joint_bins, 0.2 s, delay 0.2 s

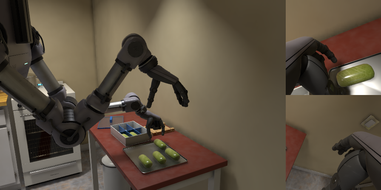R joints 30 -15 115 164 107 172, 549 -84 337, 0 -1 -100, 100 1 0, 96, tips 15 -12 123, 26 105 124, 5 106 125, -16 106 122, -40 102 103. L joints 19 5 76 4 -56 26, 605 300 62, 8 -25 -96, -93 -38 2, 37, tips 15 -10 124, 24 -82 126, 5 -43 74, -11 -40 66, -27 -38 60. Torso joints 676. Base. Camera 336 -833 553, 17 96 -23, 98 -18 -2

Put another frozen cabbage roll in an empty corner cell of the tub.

128 128 128 128 128 128 255 128 128 128 128 128 128 128 128 128 128 128 128 128 128 128 128 128 128 128 128 128 99 128 128 128 128 128 128 128 128 128 128 128 128 128 128 128 128 128 128 128
